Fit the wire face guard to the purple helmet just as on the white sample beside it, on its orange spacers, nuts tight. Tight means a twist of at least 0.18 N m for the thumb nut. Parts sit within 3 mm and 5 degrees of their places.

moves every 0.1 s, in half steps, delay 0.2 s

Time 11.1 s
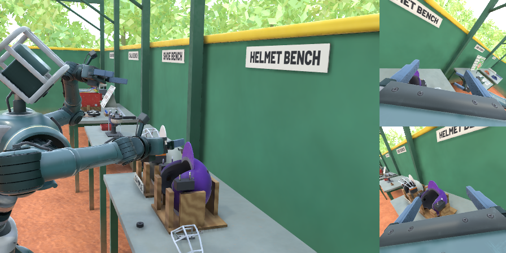C510 R484567533547507588588486454110e419559421 L434523596596508472475474407110e365569665

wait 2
L502494506496498498500
L505486514490496493500
L506478524485494491500
L508470535479494487500e483516507
L509464547473492482500e479520507
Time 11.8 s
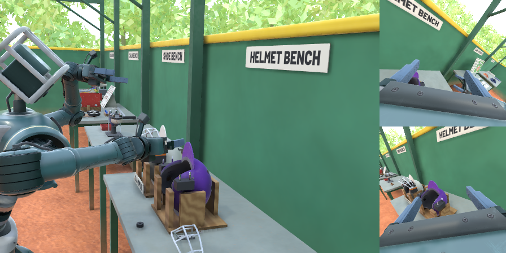C510 R484567533547507588588486454110e419560421 L435521599596503474476470408110e365570666

L506458559467490478500e477524510
L503452568466488474500e476528506
L499448578464488467500e467532508
L492448586464488465500e465534508
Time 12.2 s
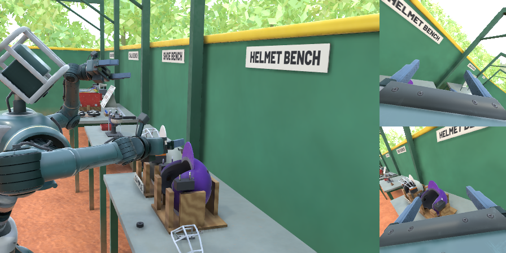C510 R484567533547507588588486454110e419560421 L436512611597483482476454415110e360575667

L482448591467490462500e462534505
L472450590471492460500e458534505
L464456588477492458500e452534505
L456464581483494459500e448530502
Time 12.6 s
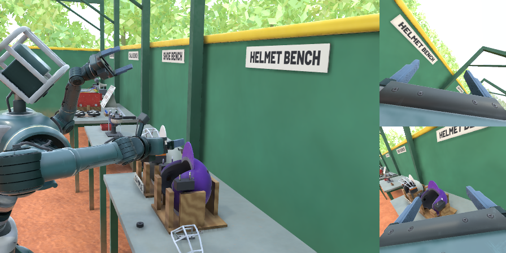C510 R484567533547507588588486454110e419560421 L433501629589455496468441426110e352582669

L453472569491498461500e446528500
L452482555500502466500e442526498
L457496539510506475500e440522496
L464512522519508483500e438516494
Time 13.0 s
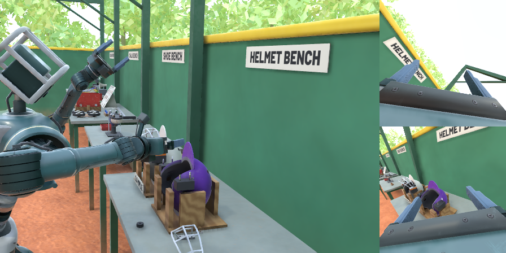C510 R484567533547507588588486454110e419559421 L424495644574433502453447430110e340588669

L477528506524510494500e436512494
L492546495530512508500e438502492
L509568491533512522500e441496490
L521590491532510536500e443490488
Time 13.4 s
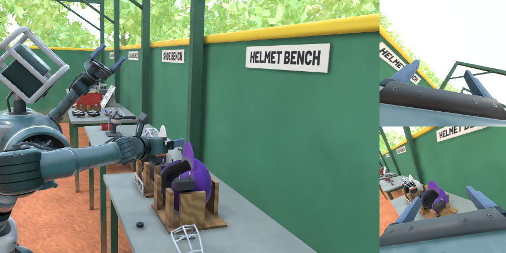C510 R484567533547507588588486454110e419560421 L419501647570430485446461426110e326590667

L530614496529508550500e443482488
L535632510526502562500e447476488
L532646528521496570500e453472489
L523654546517488575500e459468489
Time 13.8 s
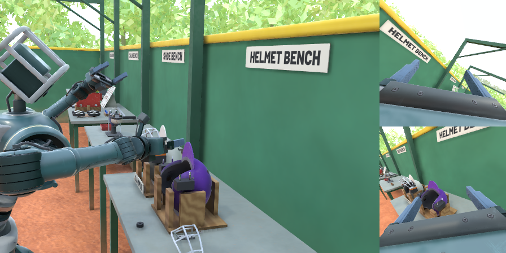C510 R484568533547507588588486454110e419560421 L424523646587462469454461420110e315587665

L510658563513480579500e463464489
L493654578509470579500e467456488
L476644589507462577500e473456490
L461632598505456573500e482456493
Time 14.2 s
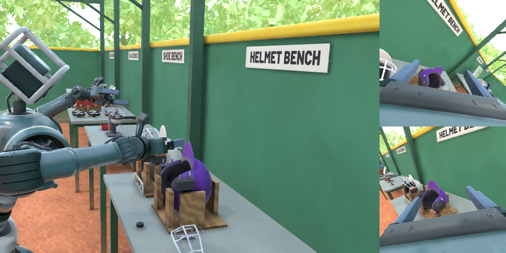C510 R484567533547507588588486454110e419559421 L426556659597517480490452413110e307580662

L447610601506452565500e486458495
L437590600506448559500e487458491
L429572595508446551500e490460493
L428552589511448543500e498464496
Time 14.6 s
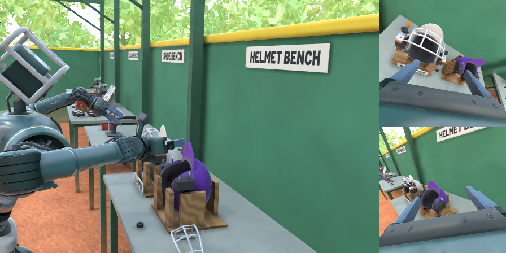C510 R484567533547507588588486454110e419560421 L416580679579560512541463416110e303572661

L430536579511452537500e498464496
L435520570512454529500e500466496
L444510558512460523500e504472498
L453502547513466519500e502476498
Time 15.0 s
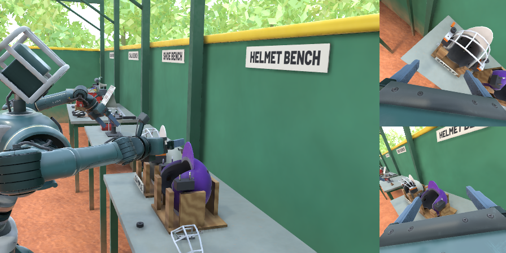C510 R484567533547507588588486454110e419560421 L402588697550576541575485436110e303565660

L461498537511472515500e504484500
L470498526509480509500e500488498
L481498517506486504500e500488498
L491498507e504494500
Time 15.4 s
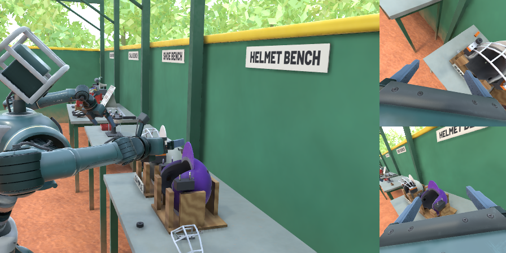C510 R484567533547507588588486454110e419559421 L393588705532577556588498452110e304562660

L498500504500498502500
hold
hold
hold
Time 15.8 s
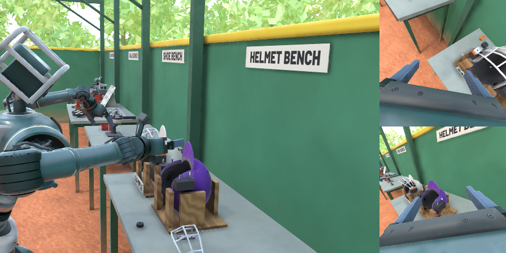C510 R484567533547507588588486454110e419560421 L392588706529577557589500455110e304561660

hold
B500502499
B500505497
L500500500 B500507494
B500510492
B500512491
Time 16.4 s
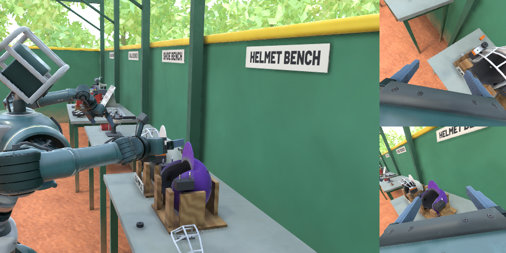C510 R483567533547507588588486454110e417560422 L392588707529577557589500454110e304561662

B500515489
B500517487
B500519485
B500522484
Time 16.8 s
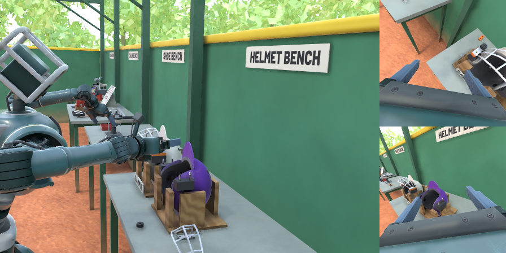C510 R480567534550507586586486451110e410560425 L395588710531577556588500452110e305561669

B500524483
B500526481
B500527479
B500530477
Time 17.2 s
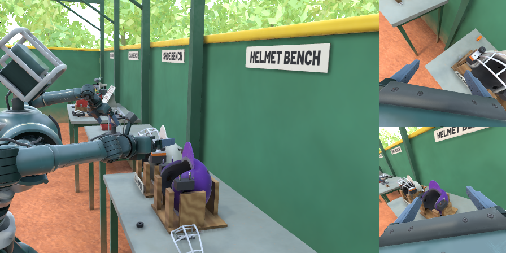C510 R475567537554507584584486447110e400560431 L398588717534577555585500448110e307561680

B501532476
B501533475
B501534475
B500536473
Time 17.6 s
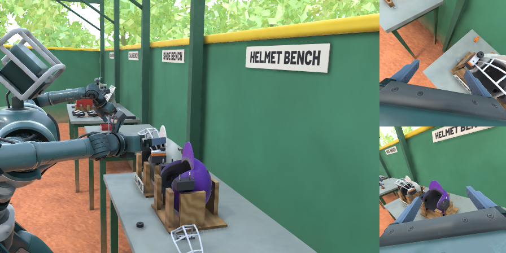C510 R469567540560507580580486442110e386560440 L404588725537577552581500442110e311561694

B500538472
B500539471
B501539471
L500500500 B501540470
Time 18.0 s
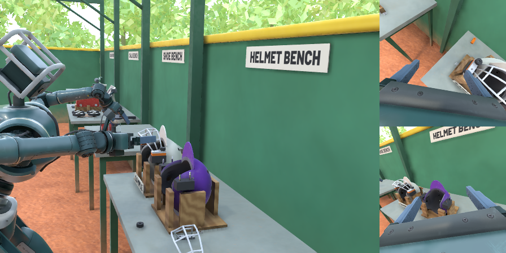C510 R461567544566507575575486435110e370560451 L411588734541577549577500436110e316561711

B501541469
B501541469
B501541469
B501542469
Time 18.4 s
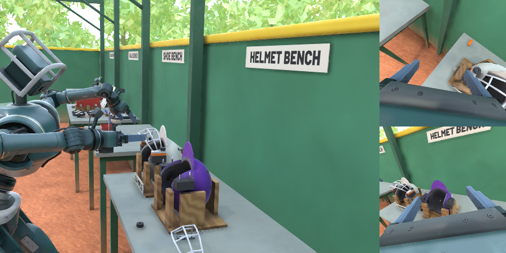C510 R453567550572507569569486429110e354560466 L420588743545577545570500429110e323561729

B501542469
B500542469
B500541469
B501541469
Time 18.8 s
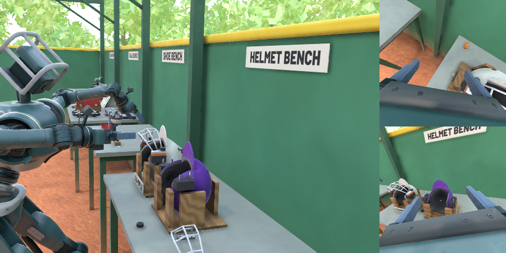C510 R446567557578507562562486423110e339560482 L430588752549577541564500423110e332561747

B501540470
B501539471
B501538471
B501538472
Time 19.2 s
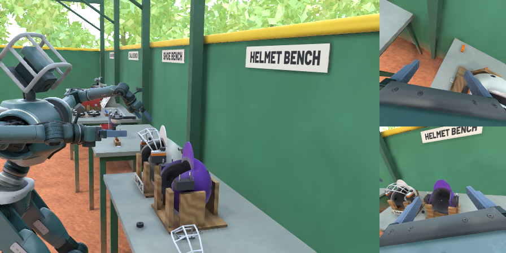C510 R439567564583507555555486418110e326560498 L441588760553577536557500418110e343561763

B500536473
B500535474
B500533475
B500531476
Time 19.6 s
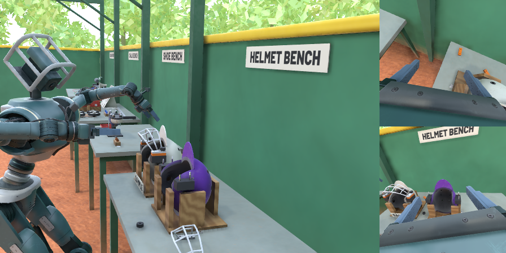C510 R433567571588507548548486414110e316560514 L451588766556577532550500413110e354561777

B500529478
B501528479
B501526481
B500524482
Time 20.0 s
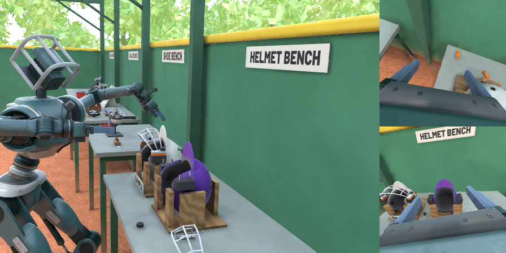C510 R428567577591507542542486410110e308560528 L460588770558577528544500410110e363561788

B500522484
B500519485
B500517487
B500514489
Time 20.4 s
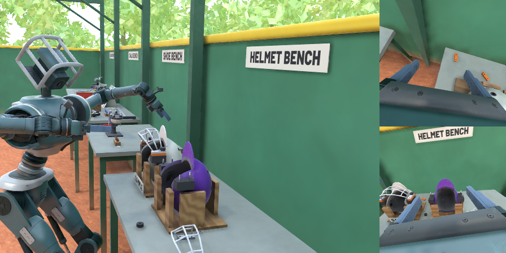C510 R426567582593507537538486408110e303559539 L467588773559577525539500408110e371561795

B500512491
B500510493
B500507495
B500504497
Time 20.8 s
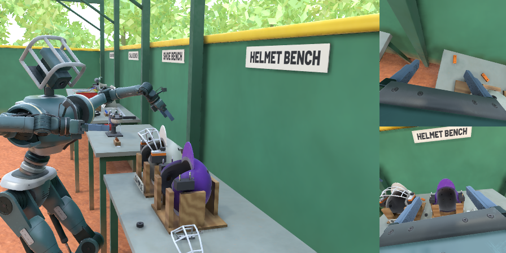C510 R424567585594507534535486407110e300559545 L471588775560577523536500407110e375561800

hold
hold
hold
R501510490500502504460 L498516506500500500460
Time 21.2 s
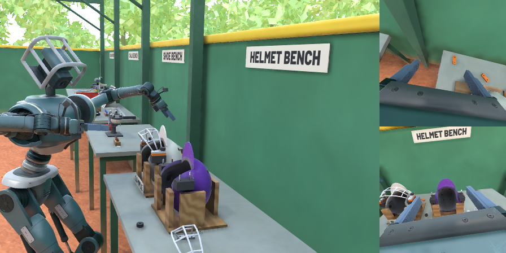C510 R424567585594507533534486407110e300559546 L472588775560577523535500406110e376561800

R504520476499504508460 L495534512500498500460
R505532462497506512460 L495556518500498502460
R505542450497508516460 L495572520500498502460e508636497
R508554438497510520460 L494590522498498502462e501636486
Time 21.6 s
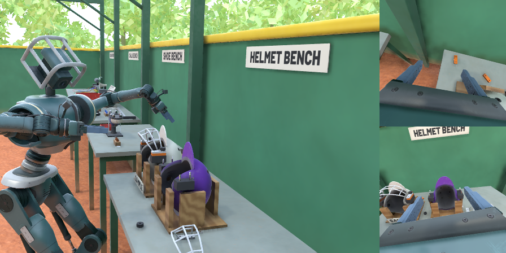C510 R424571581594512531532487406092e300558547 L472594777560577523536500407086e377573801

R511560431498512524465 L498602526500496504500e487608485
R513560433498514528500 L509606519500496504500e489564487
R514558439498516530500 L521606510500494504500e499532492
R516556445498516530500 L538600499500494504500e519524487
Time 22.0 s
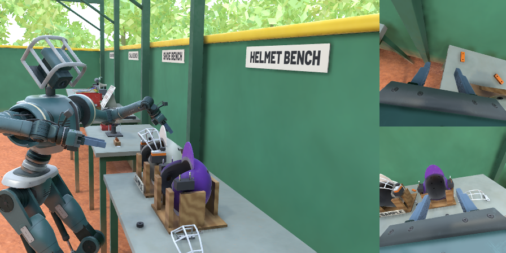C510 R426583567593528523527490404056e302551547 L472615781558578523538500407050e376595799

R515552451498516528500 L551592490498494502500e540542473
R517544459500514528500 L564578474498496502500e557560456
R516538469500514530500 L573568463498496502500
R519534479502516530500 L583554454500496502500
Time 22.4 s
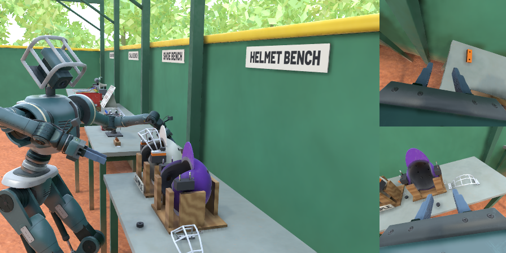C510 R430594557587547513518494402048e313537549 L481634779555580525542500409048e383604793

R521528489502516530500 L586544450500496502500
R520520497502514528500 L586532446498498502500
R520514503502512524500 L580524447498498502500e575508429
R518508507503510520500 L569516455e566486446
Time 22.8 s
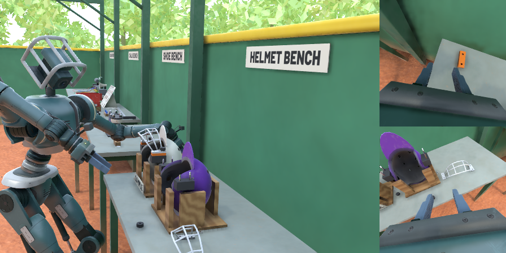C510 R434599554576564505508498400048e330522557 L499644769552581526544500410048e400614777

R513506509501508516500 L557510464500498500500e553474462
R510502507501506512500 L540506477e538476475
R506502504501504508500 L527504484e525484482
R502502502 L513500493e515490493
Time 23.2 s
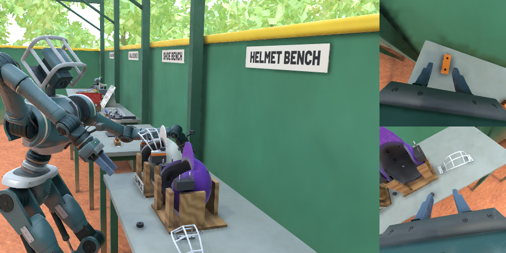C510 R437600556568573501502500400048e341514565 L511647761551582526545501411048e412610768

L504500496e506490502
hold
hold
hold
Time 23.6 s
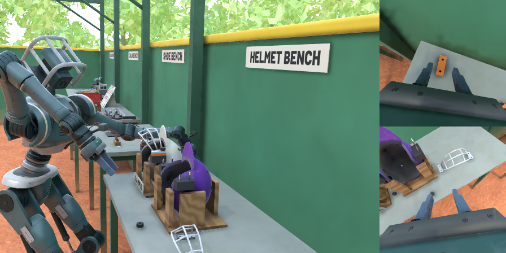C510 R438601556567574501501500400048e342514566 L513647760551582526545500411048e413608768

L504514502
L508530505
L512542505500502502500
L514542505
L514538505
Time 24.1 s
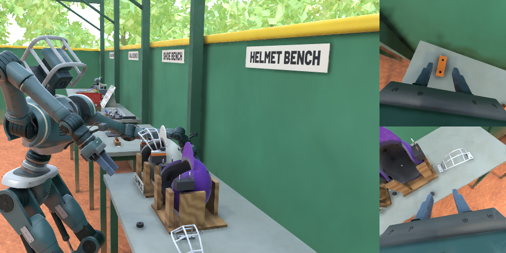C510 R438601556567574501501500400048e342514566 L514651761551582526545500411048e414609766

L512534507
L512528505
L510522505
L506512502e504494498
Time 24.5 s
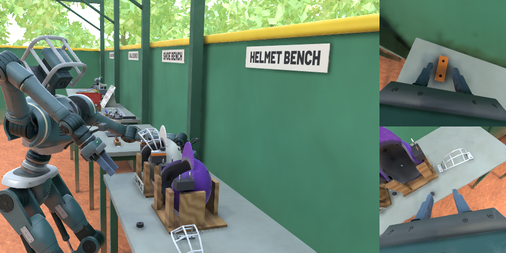C510 R438601556567574501501500400048e342514566 L517659762551582525544500410048e416610762

Le502490506
hold
L500500500498500500500
hold
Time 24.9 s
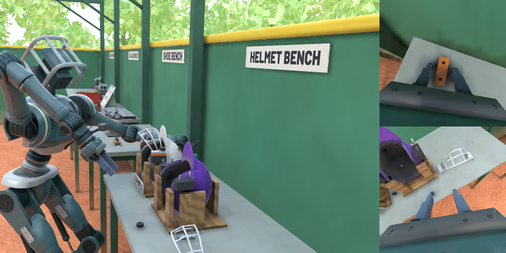C510 R438601556567574501501500400048e342514566 L518661762551582525544500410048e416609762

L500502500
hold
hold
L500500500500500500463
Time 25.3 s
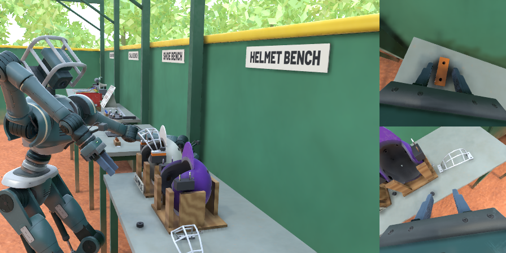C510 R438601556567574501501500400048e342514566 L518662762551582525544500410048e416609762

hold
hold
hold
hold
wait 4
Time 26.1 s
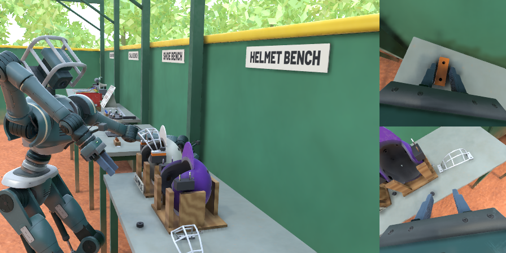C510 R438601556567574501501500400048e342514566 L518662762551582525544500410024e416609762

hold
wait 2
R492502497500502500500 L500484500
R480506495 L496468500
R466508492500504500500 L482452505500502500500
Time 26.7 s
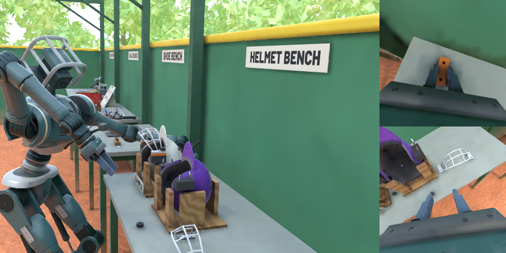C510 R437601556567574500501500400048e342514566 L518661762551582525544500410023e416609763

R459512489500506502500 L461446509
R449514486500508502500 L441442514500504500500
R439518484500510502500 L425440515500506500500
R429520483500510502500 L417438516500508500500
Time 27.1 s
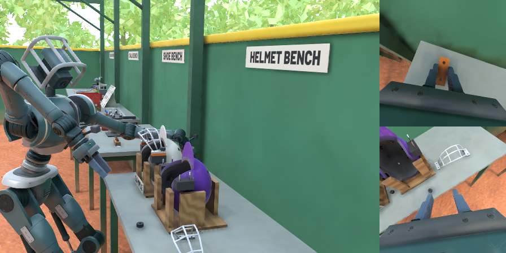C510 R429603554566575498497500400048e336513566 L511650764552582524543500410024e410607772

R425520481500510502500 L417438516500508500500
R427522481500512502500 L417438518500508502500
R431520479500512502500 L417438518500506502500
R437518482500510502500 L419440516500506500500
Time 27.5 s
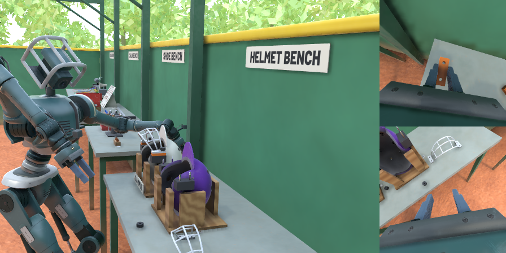C510 R414607550565575493489500401048e325514566 L494637767554582522537500407023e397599788

R445516484500508502500 L425446515500506500500
R453514489500506502500 L437452514500506502500
R463510489500506502500 L449462510
R472508492 L463474507500502500500
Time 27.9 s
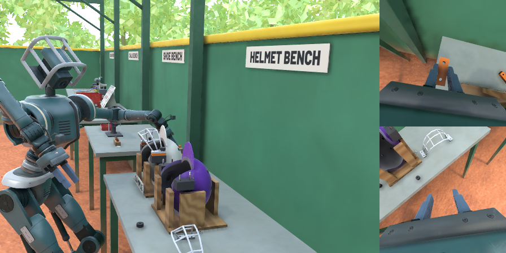C510 R402611546564576489483500401048e316515567 L478625771554582520533501406023e384585799

R482506495500502502500 L476482506500502500500
R490504497 L488490503
hold
hold
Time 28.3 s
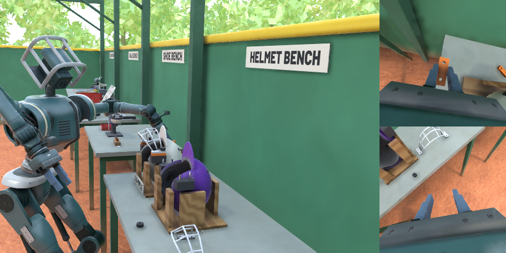C510 R397612545563576488481500402048e313516568 L472621772554582519532501405023e378576801

hold
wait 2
R500492500e504490500 L500492500e498490500
R500480500e502478500 L500480500e498478500
R500466500e502466500 L500466500e498464500
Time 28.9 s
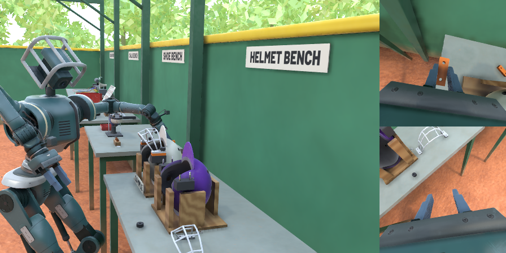C510 R397612545563577488481500402048e313515568 L472621772554582519532501405023e378576801

R500456500e500458502 L500456500e500458500
R500444500e497450508 L500444500e500454500
R500446500e498452506 L500448500e500454500
R500454500e498456502 L500454500e500456500
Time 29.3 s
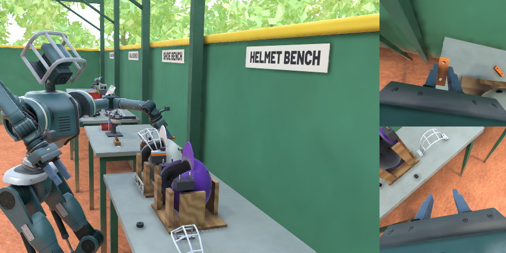C510 R397604545563577488481500402048e313506569 L472613772554582519532501405023e378567801

R502460500e500458500 L500458500e498458500
R500458500e500460500 L500458500e498460500
R500458500e500458500 L500458500e498458500
R500460500e500458498 L500460500e500458500
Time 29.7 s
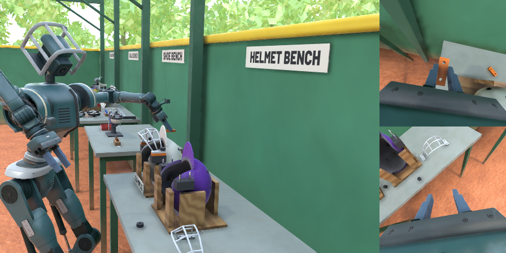C510 R397594545563577488481500402048e313497569 L472603772554582519532501405023e378558801

R500460500e500458498 L500458500e498458500
R500460500e500458498 L500460500e498458500
R500458500e500458500 L500460500e498456500
R500460502e500460500 L500460500e500458500
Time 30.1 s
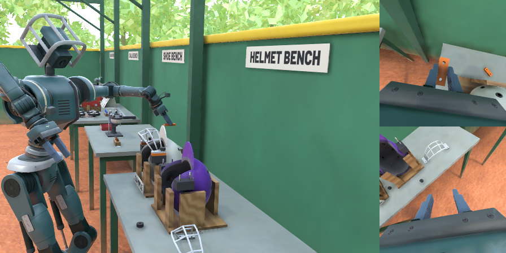C510 R397585545563577488481500402048e313488569 L472594772554582519532501405023e378549801

R500466500e502462494 L500466500e498460500
R500480500e505474490 L498482500e498470500
Re503490492 L500494500
hold
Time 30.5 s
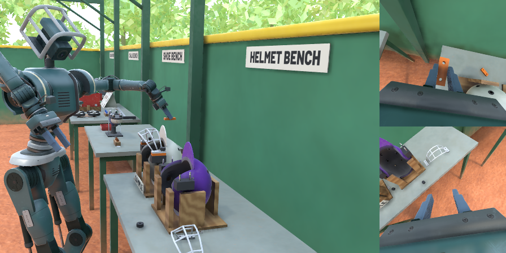C510 R397577545563577488481500402048e314480568 L472586772554582519532501405023e378541801

hold
hold
hold
B499499503
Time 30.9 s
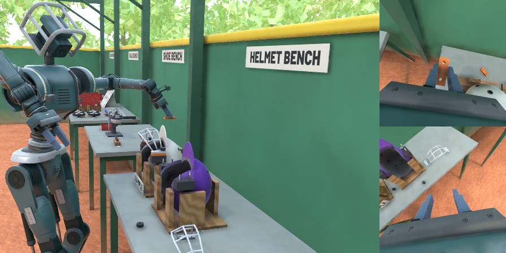C510 R397577545563577488481500402048e314481568 L472586772554582519532501405023e378541801

B498497511
B495494525
B492490540
B489486553
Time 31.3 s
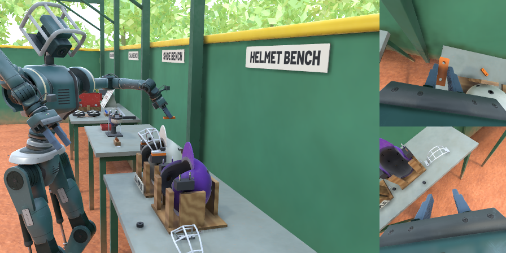C510 R399577546563577489483500401048e316481566 L469586774554582520534501406023e373541801

B488484563
B487482570
B486481575
B485480576
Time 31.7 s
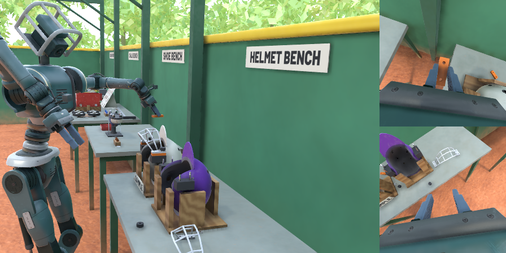C510 R413577553564577499499500400048e329480559 L446586789550582528549500413023e344541801

B485480575
B486481571
B488484564
B490486554
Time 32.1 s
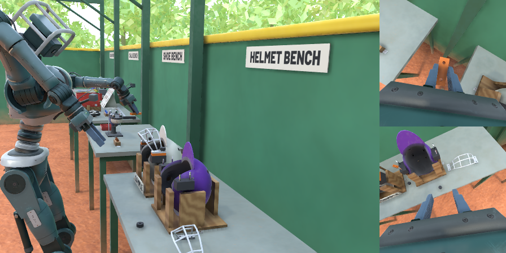C510 R430577566563577513521500402048e346480554 L410586804543582538567500425023e308541793

B492489542
B494493528
B497497515
B500498509
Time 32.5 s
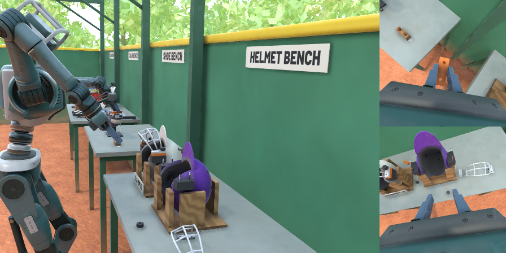C510 R440577577560577522535500406048e357480553 L385586809537582544577500436023e288541784

B503497515
B506493529
B509490543
B512487556
